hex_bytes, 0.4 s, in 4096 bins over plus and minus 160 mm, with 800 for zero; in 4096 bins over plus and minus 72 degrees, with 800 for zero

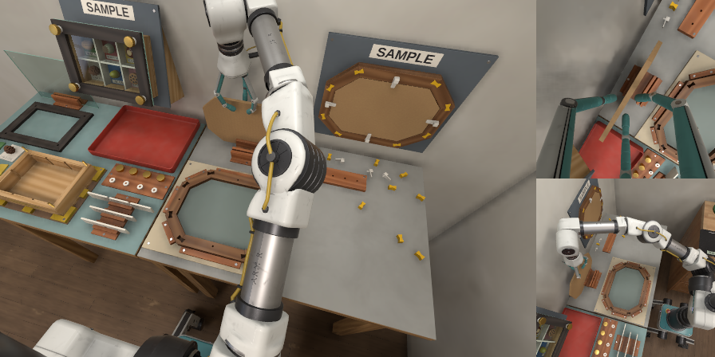R -74 541 619, 4 99 16, -25 16 -95, 40, tips 0 -26 199, 23 13 199, -23 13 200. Base. Camera 1583, 1 84 55, 100 -1 0

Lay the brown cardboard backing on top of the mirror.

800800800800800800CE38008357FF7D67E97FF82E7E3807800800800
